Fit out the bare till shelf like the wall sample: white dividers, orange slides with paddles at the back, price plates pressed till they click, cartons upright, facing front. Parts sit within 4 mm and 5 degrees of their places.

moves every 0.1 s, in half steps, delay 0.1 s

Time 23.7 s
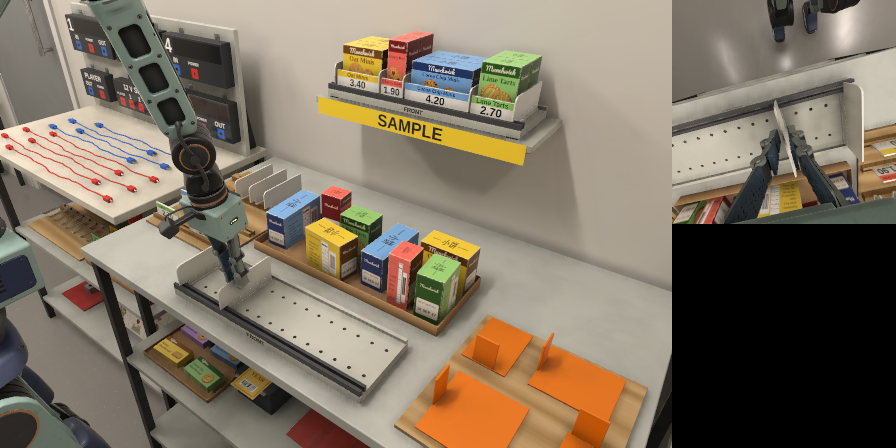C531 R450643440512598513420501560016e410494412

R491448513
R493458535500500500506
R492470560
R492482581
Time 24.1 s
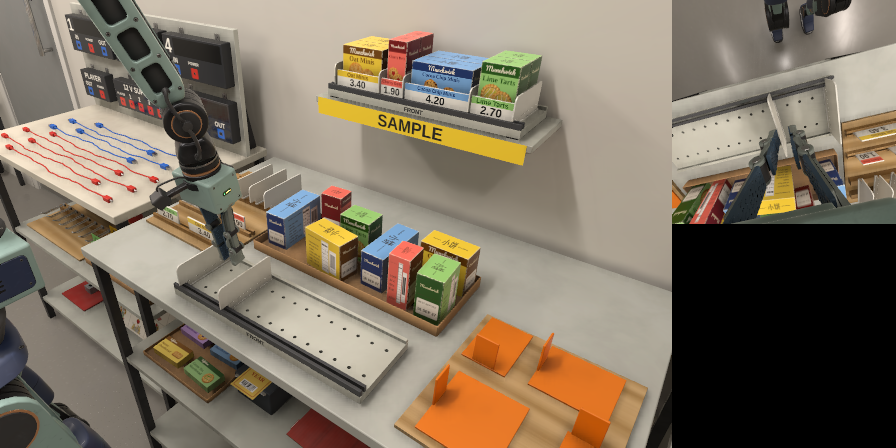C531 R447633449512598513420501560022e402489415

R491488600
R490494613
R489496624501502502500
R488496626
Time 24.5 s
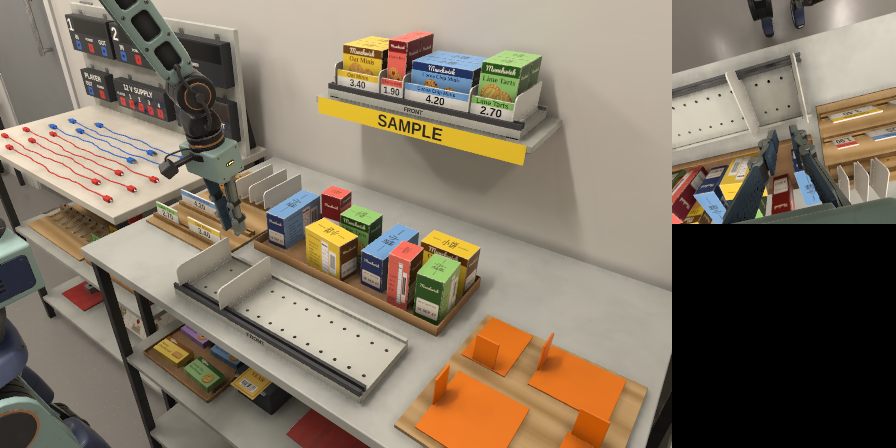C531 R445632471511599513420501560022e399491429

R489494624
R489494624
R489494624
R491494623
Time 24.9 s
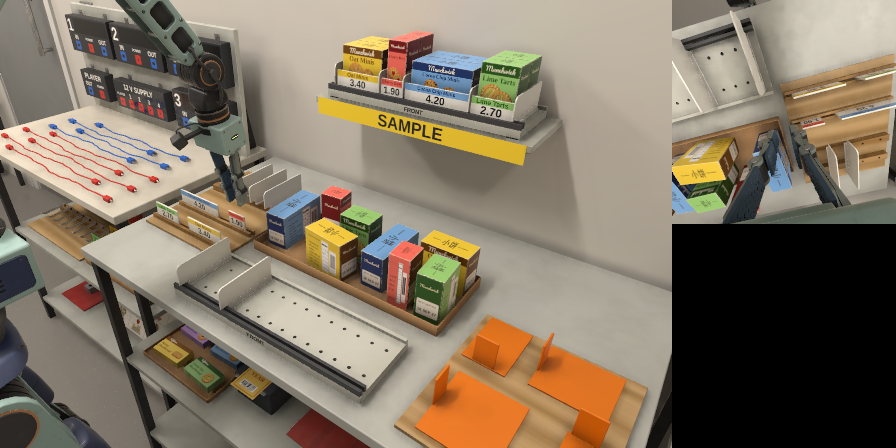C531 R442630499511599513421501561022e396497444

R489494625
R489496625
R489496624
R489496617
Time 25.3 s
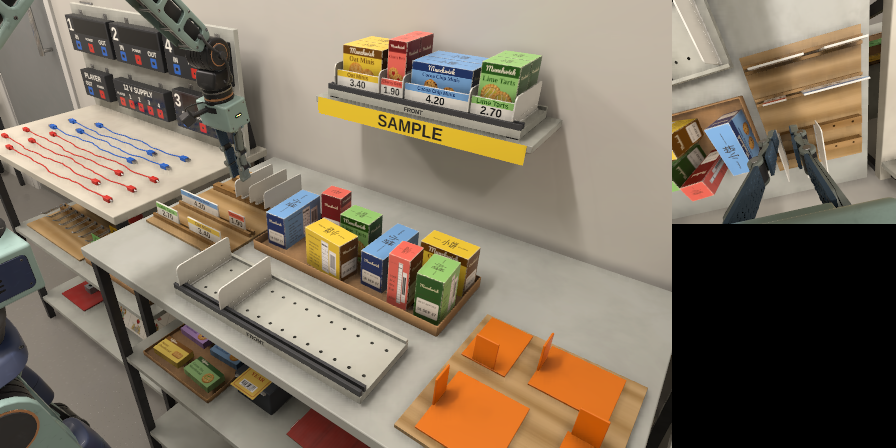C531 R439629526511599513420501561022e394507459

R493500602
R494506583502502499500
R500520558
R503532539
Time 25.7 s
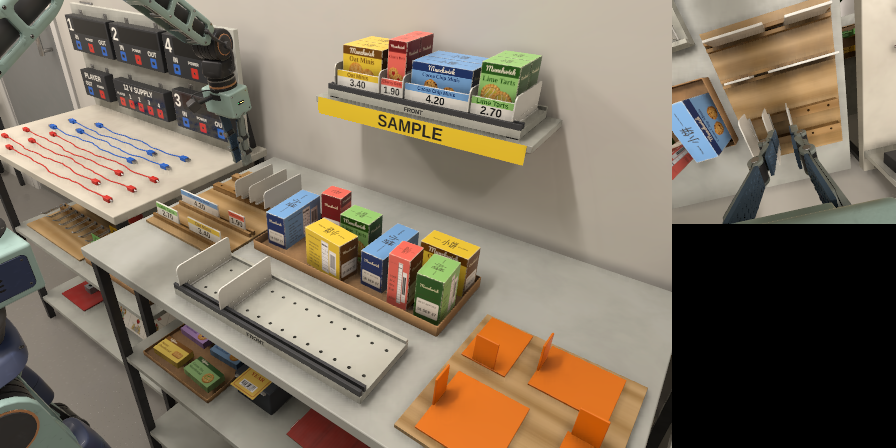C531 R438631545511599513421501561022e393518469

R504532522
R503522512
R501514504
R500508500
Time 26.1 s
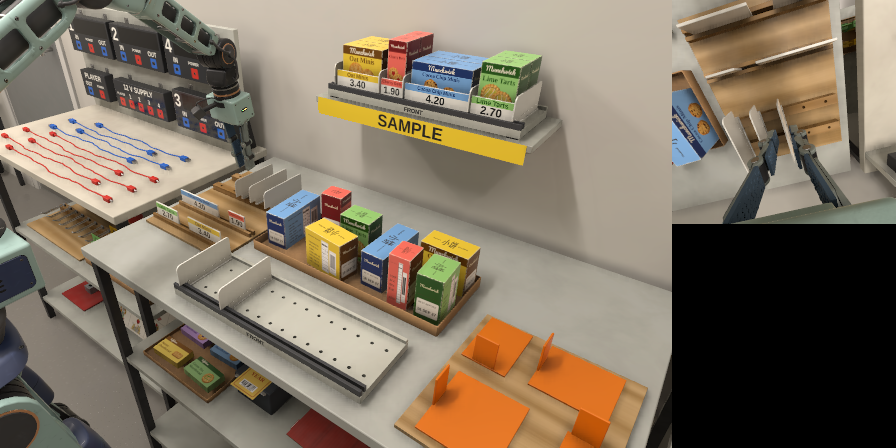C531 R438636548511599513421500561022e394523472

hold
hold
R503520503
R505540505
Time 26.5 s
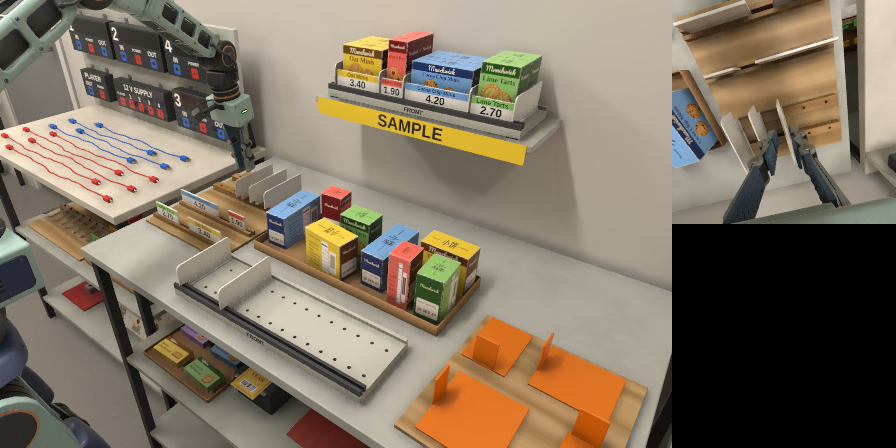C531 R438638548511598514421500561022e395524473

R506552507501498502500
R506550507
R505540503502500499500
R503526503502500499478
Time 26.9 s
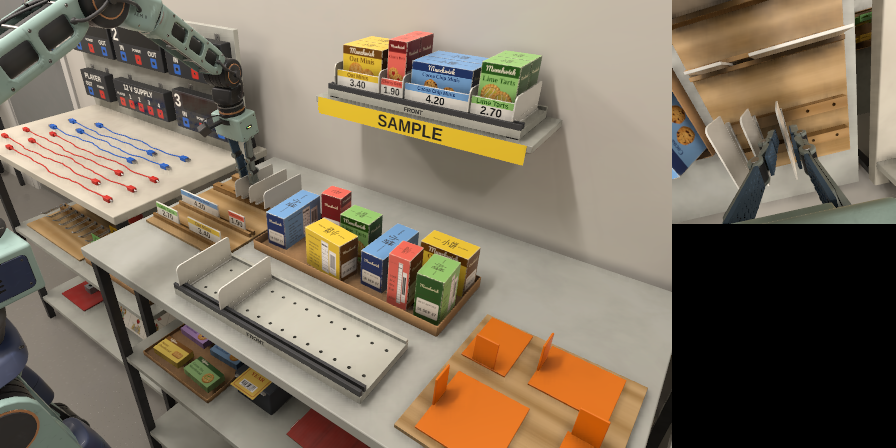C531 R440649549510598514421500561022e397532475

R501512502
hold
hold
hold
